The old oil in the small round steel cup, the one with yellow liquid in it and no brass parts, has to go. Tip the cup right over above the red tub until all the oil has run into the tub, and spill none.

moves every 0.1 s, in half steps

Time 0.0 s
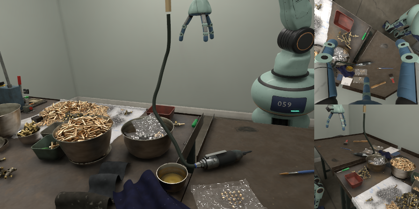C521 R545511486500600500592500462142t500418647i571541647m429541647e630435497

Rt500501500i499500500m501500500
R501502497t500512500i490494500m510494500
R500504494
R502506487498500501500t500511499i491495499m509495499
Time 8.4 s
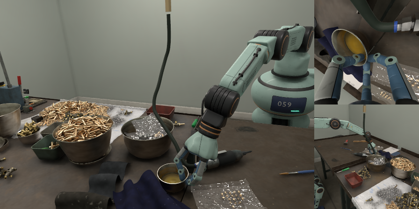C521 R517604373460590482585529457006t500486643i508505641m492505642e600519443

Rt500493504i510506505m490506505
Rt500495504i507504505m493504505
Rt500495503i505503504m495503504
Rt500512494i485491491m515491491
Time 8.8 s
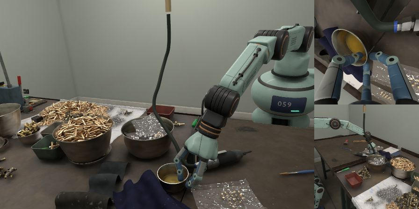C521 R517604373460590482585529457018t500481646i514508646m486508646e600519443

Rt500501500i501500501m499501501
Rt500502501i500500502m500500502
Rt500500501i500500501m500500501
Rt500516492i481489487m519489487
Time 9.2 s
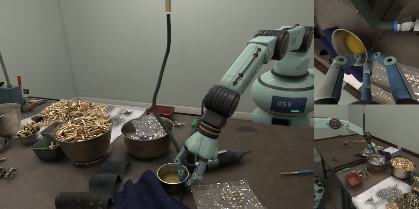C521 R517604373460590482585529457007t500486645i509505645m491505645e600519443

Rt500499501i501501501m499501501
Rt500497502m496503503
Rt500509496i489494494m510494494
Rt500523486i473484478m526485478
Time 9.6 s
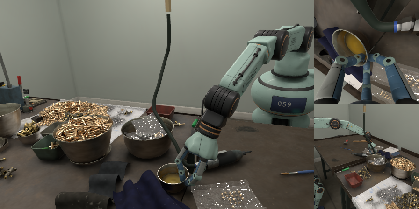C521 R517604373460590482585529457001t500489645i506504644m494503643e600519443

Rt500529479i467481467m533481468
Rt500526481i469482469m530483470
hold
Rm528482472
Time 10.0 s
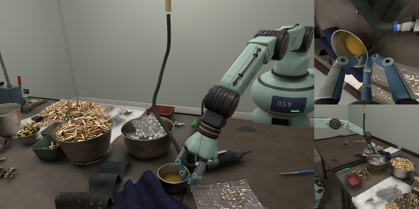C521 R517605373460590482585529457000t500491644i504504643m497503642e600519443

hold
hold
hold
R499498498
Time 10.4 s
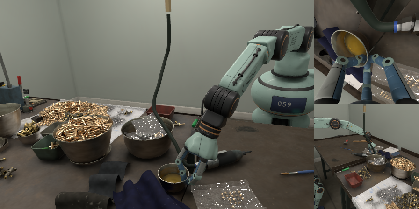C521 R517604373460590482585529457000t500491644i504504643m497503642e600519443

R499496498
R502494499
R503494501
R500492500
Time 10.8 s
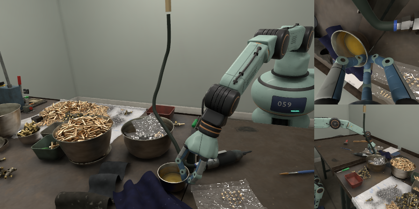C521 R518603373460590482585529457000t500491644i504504643m498503642e600518443

R500490500
R501488502t500524484i473483474m525484475
R501486502i472483472m526483474
R500486500t500526482i471482470m527482472
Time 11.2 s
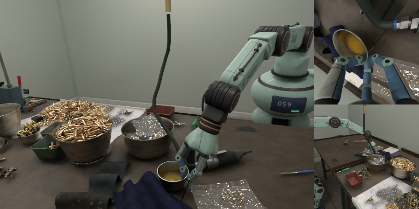C521 R517601373460590482585529457000t500491644i504504643m498503642e600515443

R499488498
R500490500
R502488499
R500488500
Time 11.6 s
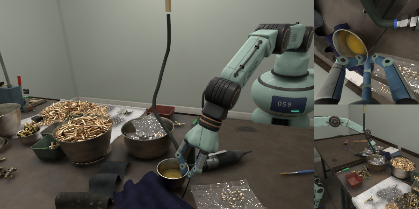C521 R518598373460590482585529457000t500491644i504504643m498503642e600514443

R500492500
R500494500
R500496500
hold
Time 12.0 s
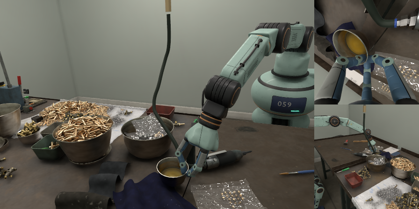C521 R517597373460590482585529457000t500491644i504504643m498503642e600513443

hold
hold
hold
hold
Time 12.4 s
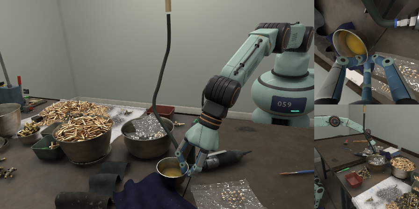C521 R517597373460590482585529457000t500491644i504504643m498503642e600513443

hold
hold
hold
hold
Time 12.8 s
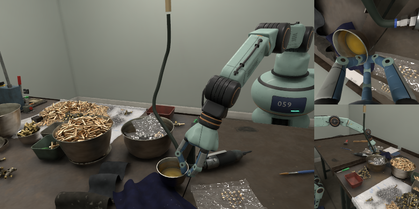C521 R517597373460590482585529457000t500491644i504504643m498503642e600513443

hold
hold
hold
hold
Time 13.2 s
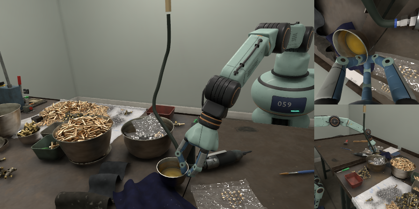C521 R517597373460590482585529457000t500491644i504504643m498503642e600513443

hold
hold
hold
hold
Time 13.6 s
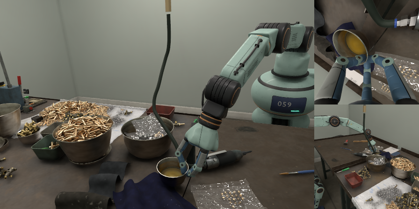C521 R517597373460590482585529457000t500491644i504504643m498503642e600513443

hold
hold
hold
R501500502
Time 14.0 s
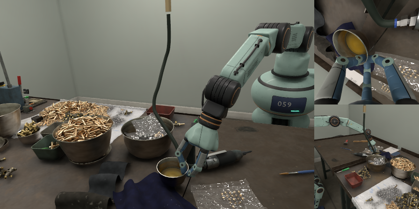C521 R517597373460590482585529457000t500491644i504504643m498503642e600513443

R501502502
R500504500
R497506499
R498508501
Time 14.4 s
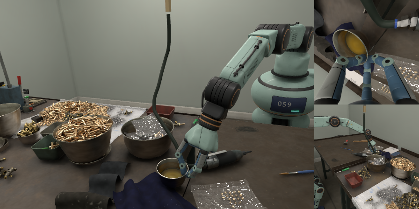C521 R517599373460590482585529457000t500491644i504504643m498503642e600514443

R500510500
R502510499
R502512499
R500512500
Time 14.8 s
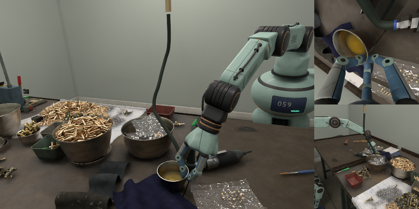C521 R518601373460590482585529457000t500491644i504504643m498503642e600515443

R498510501
R498508501
R500506500
R502504499
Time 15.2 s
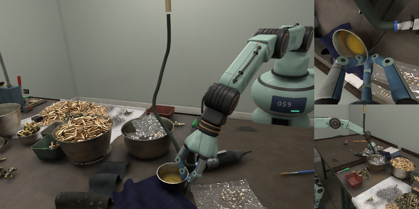C521 R517603373460590482585529457000t500491644i504504643m498503642e600517443

R502502499
hold
hold
R500502500t500514492i483490487m515490488
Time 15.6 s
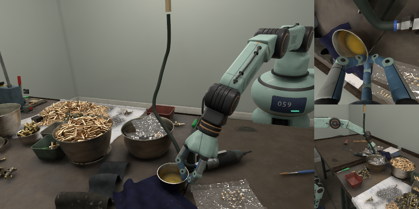C521 R517603373460590482585529457000t500491644i504504643m498503642e600517443

Rt500499500i499500500m501500500
Rt500498500i502501500m498501500
Rt500496500i503502500m497502500
hold
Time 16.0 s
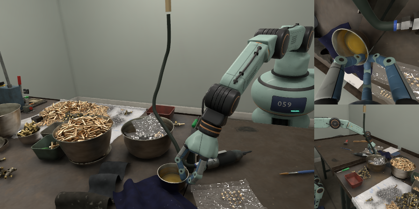C521 R518603373460590482585529457003t500487644i507505644m495505642e600518443

hold
Ri504502501m496502502
Rt500498501i506502502m493503503
Rt500497502i507503502m492503503
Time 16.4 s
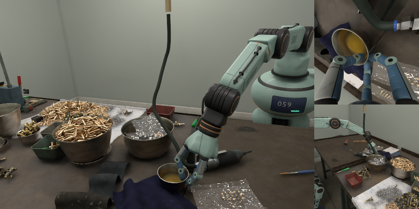C521 R517603373460590482585529457011t500485645i511507645m490507644e600518443

Rt500497502i505502502m493502502
Rt500497502m496501502
R500502500i502501501m497501501
R498504501t500499500
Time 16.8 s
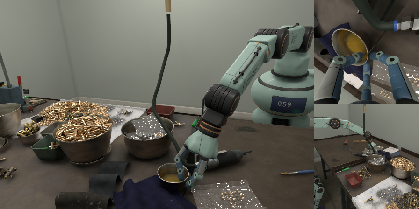C521 R517604373460590482585529457019t500482647i515509646m485509646e600518443

R498508501
R498508501
R498508501
R498506501
